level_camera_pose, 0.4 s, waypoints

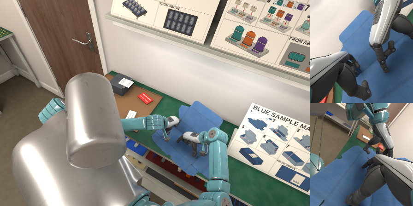R 192 897 480, -12 99 -10, -68 -1 73, 67, tips 17 -10 122, 15 100 125, 6 43 74. L 127 875 575, 11 99 10, -72 14 -68, 30, tips 16 -16 107, 16 -78 107, 6 -44 74. Base. Camera 1741, 3 75 66, 100 -3 0
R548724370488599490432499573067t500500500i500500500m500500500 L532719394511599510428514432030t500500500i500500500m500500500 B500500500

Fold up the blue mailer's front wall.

R548727369488599489431500573052t496503500i500490502 L519720389515599503442511419030t499500500
